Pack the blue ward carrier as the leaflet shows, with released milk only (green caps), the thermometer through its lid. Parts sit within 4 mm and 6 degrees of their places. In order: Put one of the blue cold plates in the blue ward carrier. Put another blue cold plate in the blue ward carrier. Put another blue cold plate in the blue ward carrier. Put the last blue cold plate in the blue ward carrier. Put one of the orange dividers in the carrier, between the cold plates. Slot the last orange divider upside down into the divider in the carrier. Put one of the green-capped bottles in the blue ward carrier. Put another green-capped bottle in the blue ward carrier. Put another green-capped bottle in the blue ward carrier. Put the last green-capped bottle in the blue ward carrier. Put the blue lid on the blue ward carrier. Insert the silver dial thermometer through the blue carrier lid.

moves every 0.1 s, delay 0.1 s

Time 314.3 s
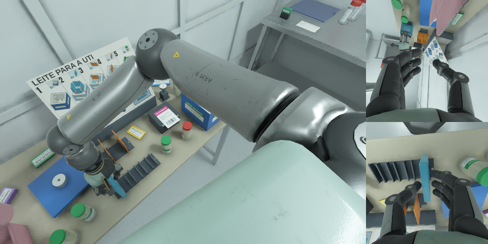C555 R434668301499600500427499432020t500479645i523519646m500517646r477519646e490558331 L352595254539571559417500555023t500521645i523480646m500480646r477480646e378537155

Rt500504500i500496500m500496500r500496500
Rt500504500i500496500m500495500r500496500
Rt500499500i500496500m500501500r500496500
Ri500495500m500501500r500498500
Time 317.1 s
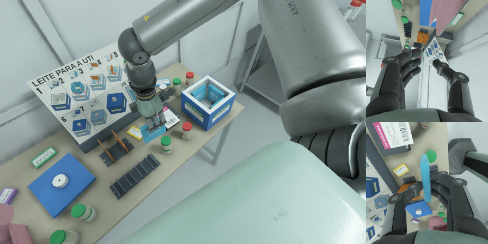C555 R474636345499600500561500421011t500484644i523513646m500513647r477513646e537524348 L351596254539571559417500555023t500521645i523480646m500480646r477480646e378537155

R527492528501473500500e530509505
R527493527501473500500e527507503
R527492527500473500500e527508502
R527492528500473500500
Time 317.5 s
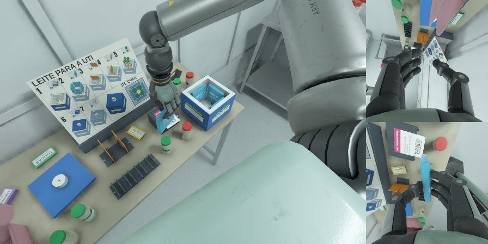C555 R485633357499600500587501452011t500484644i523513646m500513647r477513646e550526350 L351596254539571559417500555023t500521645i523480646m500480646r477480646e378537155

R527492528500473500500
R526492527500473500500e518500498
R527492527500473500500e519505499
R527492528500473500500t500523488r500486494
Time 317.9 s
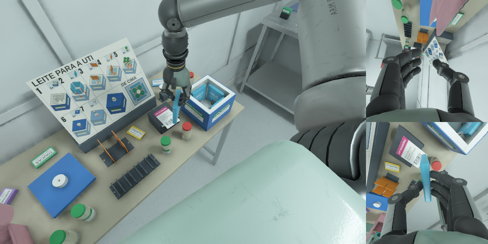C555 R496630369500600500599500490011t500484644i523513646m500513647r477513646e560527349 L351596254539571559417500555023t500521645i523480646m500480646r477480646e378537155

R527493528501473500500
R527492527501473500500
R527492527500472500500e510501498
R526492527500473500500e508503499
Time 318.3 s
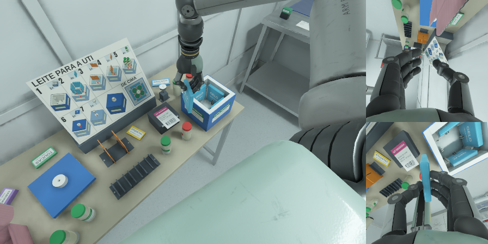C555 R509626383500600500594500535011t500484644i523513646m500513647r477513646e569527347 L351596254539571559417500555023t500521645i523480646m500480646r477480646e377537155

R527495527500473500500
R525499526500474500500
R517508517500482500500
R509514508501491500500
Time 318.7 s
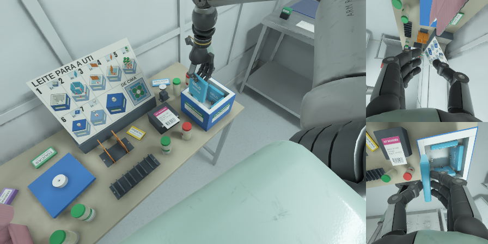C555 R518627393500600500576500565011t500484644i523513646m500513647r477513646e570528347 L351596254539571559417500555023t500521645i523480646m500480646r477480646e377537155

R504511502501496500500
R502503500
hold
hold
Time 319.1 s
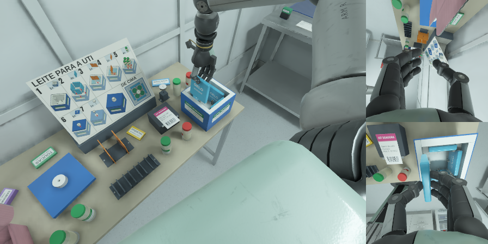C555 R520630394500600500574500567011t500484644i523513646m500513647r477513646e570529347 L351596254539571559417500555023t500521645i523480646m500480646r477480646e378537155

R503506498501500499500
R505514498502500498500e500513503
R504520498
R502522498
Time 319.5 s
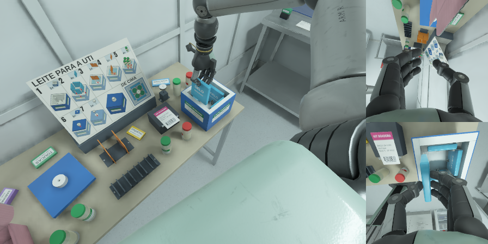C555 R520634394502600502574497567011t500484644i523513646m500513647r477513646e571532348 L351596254539571559417500555023t500521645i523480646m500480646r477480646e378537155

R501524498
R500525498e496517504
R500526499e496521504
R501526499501500500500e493520504
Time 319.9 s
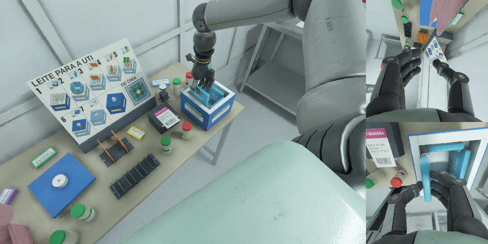C555 R520646394502600502574497567011t500484644i523513646m500513647r477513646e569540350 L351596254539571559417500555023t500521645i523480646m500480646r477480646e377537155

R501524499
R501519499501500499500t500523489i500487494m500484493
R501510499
hold
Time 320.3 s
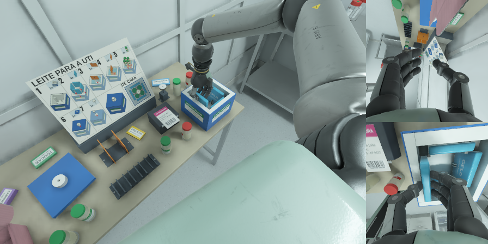C555 R520655393504600503574495567011t500484644i523513646m500513647r477513646e568545351 L351596254539571559417500555023t500521645i523480646m500480646r477480646e377537155

hold
hold
R500498498
Rt500521491i500488495m500486494r500488495
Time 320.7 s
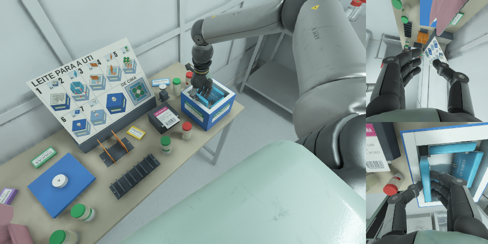C555 R520655393504600503574495567011t500484644i523513646m500513647r477513646e567545351 L351596254539571559417500555023t500521645i523480646m500480646r477480646e377537155

R499499497t500516493i500491496m500488495r500490496
R498500497t500511496i500494498m500492497r500493498
R498499497t500504498i500498499m500497499r500498499
R498499496t500500499i500499500m500499500r500500499
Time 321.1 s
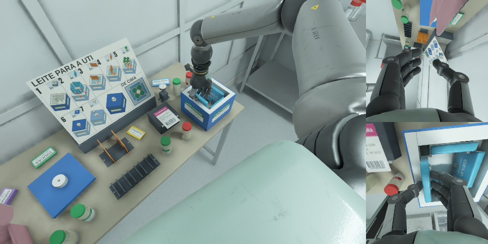C555 R519655393504600503574495567012t500484645i523514646m500513647r477514647e567545351 L351596254539571559417500555023t500521645i523480646m500480646r477480646e377537155

R497499495t500499500i500500499m500500499r500500499
R497499495t500501500i500499500m500499500r500499500
R496499495t500499500
R496499495t500498500i500499499m500499499r500499499
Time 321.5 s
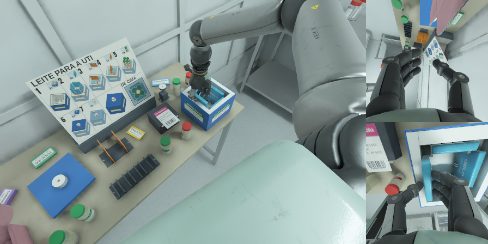C555 R519655392504600503574495567016t500483644i523517647m500517648r477517647e567545351 L351596254539571559417500555023t500521645i523480646m500480646r477480646e377537155

R496499494t500494500i500503498m500503498r500503498
R496499494t500498500i500499498m500500498r500499498
R496499494t500496500i500500498m500501498r500500498
R496499495t500496500i500500499m500500498r500500499
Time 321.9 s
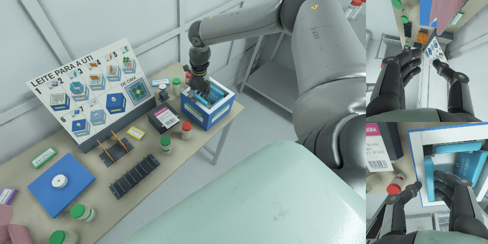C555 R518655391504600503574495567024t500480644i523522647m500522647r477522647e566545351 L351596254539571559417500555023t500521645i523480646m500480646r477480646e377537155

R496499495t500493500i500503499m500504498r500503499
R496499495t500490500i500507499m500507499r500506499
R497505496i500508499m500508499r500507499
R499512498i500506500m500506500r500506500
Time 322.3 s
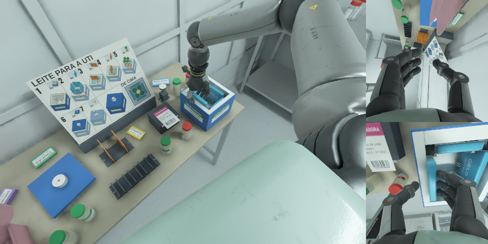C555 R516655390504600503574495567038t500472645i523528646m500529646r477529646e566545351 L351596254539571559417500555023t500521645i523480646m500480646r477480646e377537155

R501516499m500502500
R502517500i500499501m500499501r500500501
R502516500m500498501r500498500
R502513499t500497500i500500501m500500501r500499500
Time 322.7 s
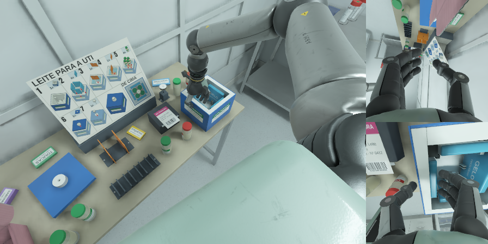C555 R516662390504600503574495567045t500469645i523532646m500532646r477532646e564549352 L351596254539571559417500555023t500521645i523480646m500480646r477480646e378537155

R502507500
R503500501i500501500r500501500
R502488500
R501476499t500501500i500498499m500498500r500499500
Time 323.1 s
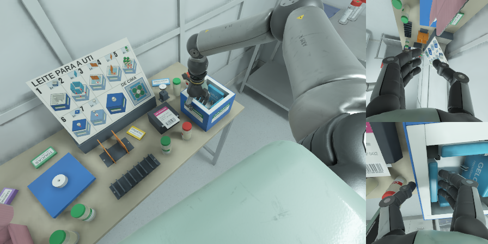C555 R517665390504600503574495567047t500467644i523532647m500532647r477532646e564551352 L351596254539571559417500555023t500521645i523480646m500480646r477480646e378537155

R499464499500502500500t500505500i500494500m500495500r500495500
R495460496500507501500t500509500i500491500m500491500r500491500
R485473491499518501500t500511500i500489500m500489500r500489500
R475490486499528500500t500503500i500499500m500498500r500499500
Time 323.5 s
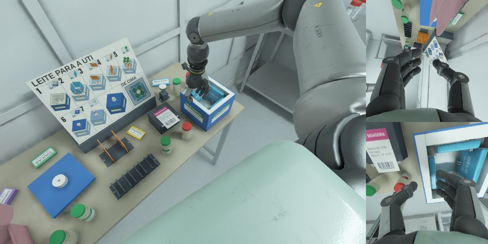C555 R515650389503600503579496561036t500472645i523526647m500526647r477526646e567544351 L351596254539571559417500555023t500521645i523480646m500480646r477480646e377537155

R470501484499532500500t500511497i500494499m500494499r500495499
R469503484499533501500t500501500i500498500m500498500r500498500
R470504483499534501500t500503501i500496500m500497500r500496500e478508503
R471503484499533501500t500505499i500497499m500497499e479507503
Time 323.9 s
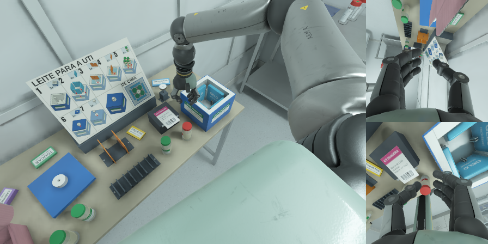C555 R500650382502600500599498511024t500478644i523520646m500520646r477521646e559547352 L351596254539571559417500555023t500521645i523480646m500480646r477480646e378537155

R471503483499534501500t500515495i500492498m500492498r500492498e478508502
R472504483499534501500t500500501i500500501m500499500r500499500e480511502
R471504484499534500500t500503500i500498500m500498500r500498500
R470504484499534500500t500493503i500503501m500503501r500503501
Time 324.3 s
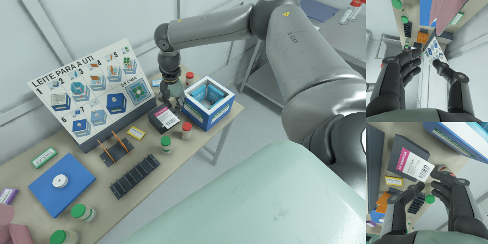C555 R488652376500600498595499467014t500485643i523517646m500516646r477517646e552550353 L351596254539571559417500555023t500521645i523480646m500480646r477480646e378537155

R469503484499533500500r500502501
R471503484499533500500e476506498
R471503483499534500500e474504498
R471503484499534500500e474506497
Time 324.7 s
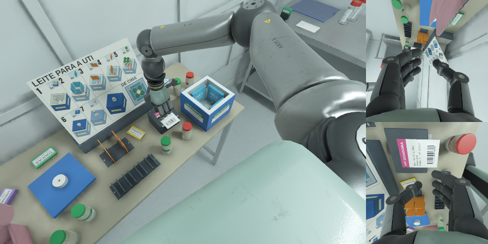C555 R474654369499600496567498426020t500480645i523518646m500518646r477519647e542554353 L351596254539571559417500555023t500521645i523480646m500480646r477480646e378537155

R471503484498534500500
R471504483498534500500e472508496
R471504484498534499500e473504493
R470503484498534499500e473508492
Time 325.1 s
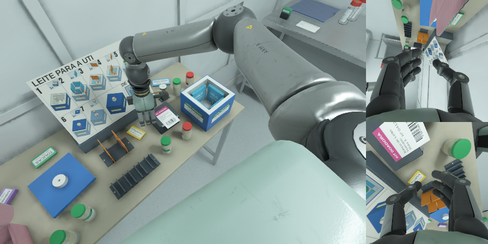C555 R461656362497600494523495403021t500479645i523519646m500518646r477519647e532557351 L351596254539571559417500555023t500521645i523480646m500480646r477480646e378537155

R470503483498534499500e473512491
R472503483497533499500e473508491
R472503484497533500500e473504491
R471503484498533500500
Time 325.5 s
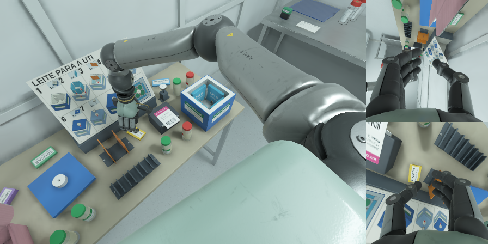C555 R446657354494600492467490406021t500479645i523519646m500518646r477519647e518560347 L351596254539571559417500555023t500521645i523480646m500480646r477480646e378537155

R471505484498533499500
R473510484497531499500
R481515489498522500500
R490518493499513500500
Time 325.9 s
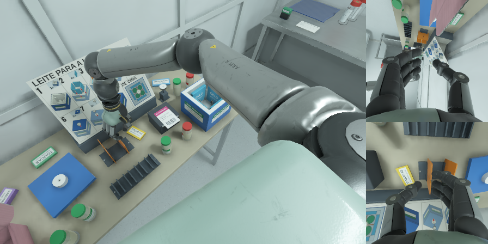C555 R434662348492599491430488429021t500479645i523519646m500518646r477519647e509567342 L351596254539571559417500555023t500521645i523480646m500480646r477480646e378537155

R498512497
hold
hold
R501499499
